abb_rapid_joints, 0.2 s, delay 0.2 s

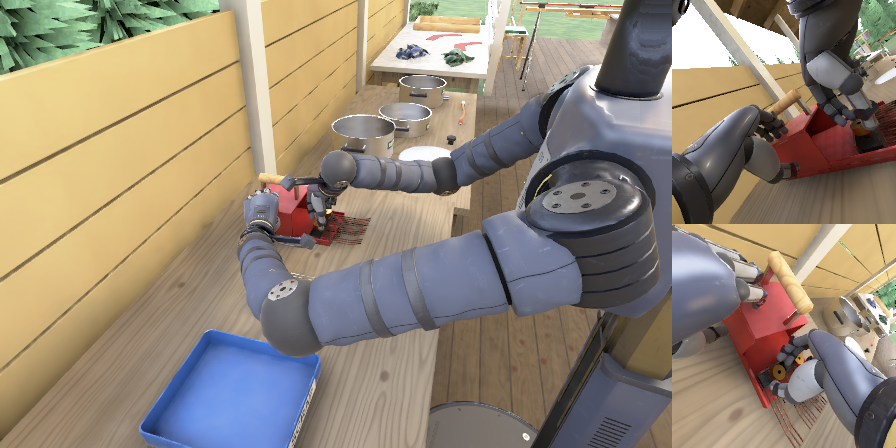R joints 42 14 -52 96 1 -114 88, 554 -119 50, 2 -2 -100, 68 -73 3, 33, tips 15 22 125, 24 70 125, 7 71 125, -10 40 66, -22 39 59. L joints 64 21 -91 65 21 19 46, 650 -67 67, 35 -63 -69, -32 61 -72, 48, tips 15 -15 124, 21 -78 126, 4 -79 125, -12 -79 122, -28 -81 109. Torso joints 736. Base. Camera 157 630 628, 35 -74 -57, -91 -42 0
T_ROB_R: MoveAbsJ [42.2,14.0,-51.7,96.3,1.4,-114.4,87.5], vmax, fine, tool0;
T_ROB_R: g_MoveTo 33.3;
T_ROB_R: Set_thumb [15.4,22.3,124.5];
T_ROB_R: Set_index [24.0,70.4,124.9];
T_ROB_R: Set_middle [6.8,70.7,124.9];
T_ROB_R: Set_ring [-9.8,40.4,66.0];
T_ROB_R: Set_little [-21.7,39.4,59.4];
T_ROB_L: MoveAbsJ [63.7,21.1,-91.2,64.5,21.5,19.3,46.0], vmax, fine, tool0;
T_ROB_L: g_MoveTo 48.3;
T_ROB_L: Set_thumb [15.1,-15.1,124.3];
T_ROB_L: Set_index [20.7,-78.2,125.6];
T_ROB_L: Set_middle [3.7,-78.5,125.3];
T_ROB_L: Set_ring [-12.4,-78.6,121.7];
T_ROB_L: Set_little [-27.5,-81.0,109.3];
Set_torso [736.5];
Set_base [0.0,0.0,0.0];

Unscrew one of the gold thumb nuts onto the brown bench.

T_ROB_R: MoveAbsJ [42.7,13.6,-52.0,94.9,1.8,-114.6,88.5], vmax, fine, tool0;
T_ROB_R: g_MoveTo 31.5;
T_ROB_R: Set_thumb [15.3,25.3,124.5];
T_ROB_R: Set_index [24.0,68.9,125.3];
T_ROB_R: Set_middle [6.8,68.7,125.4];
T_ROB_R: Set_ring [-9.8,40.4,65.5];
T_ROB_R: Set_little [-21.3,39.4,58.8];
T_ROB_L: MoveAbsJ [64.0,20.3,-93.1,62.9,21.4,19.1,47.3], vmax, fine, tool0;
T_ROB_L: g_MoveTo 33.5;
T_ROB_L: Set_thumb [15.2,-14.6,124.5];
T_ROB_L: Set_index [21.8,-76.9,125.0];
T_ROB_L: Set_middle [5.2,-58.3,121.0];
T_ROB_L: Set_ring [-12.5,-79.3,121.6];
T_ROB_L: Set_little [-27.6,-81.2,109.3];
Set_base [-0.2,0.0,0.0];
